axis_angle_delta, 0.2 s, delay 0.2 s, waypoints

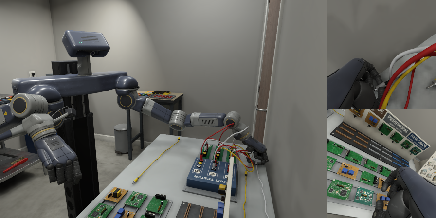R 417 -306 159, 0 1 -100, 100 9 0, 10, tips 17 29 107, 18 64 108, 7 43 74, -10 41 66, -21 39 60. L 710 431 -1, 5 2 -100, -94 -33 -5, 0, tips 17 -37 105, 19 -56 107, 6 -44 64, -10 -42 57, -22 -41 52. Base. Camera 952 -534 508, -62 74 -26, 77 64 0

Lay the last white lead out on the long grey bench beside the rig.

right position: 0.0 0.0 0.0; gripper: 1.0; thumb: 0.0 0.0 0.0; index: 0.0 0.0 0.0; middle: 0.0 0.0 0.0; little: -0.1 0.0 -0.1
left position: 0.0 0.0 3.6; gripper: 0.0; thumb: 0.4 -2.4 -1.7; index: 0.6 2.4 -1.9; middle: 0.0 -0.1 -0.1; ring: 0.0 0.0 -0.1; little: 0.0 0.0 0.0
base: 0.0 0.0 0.0
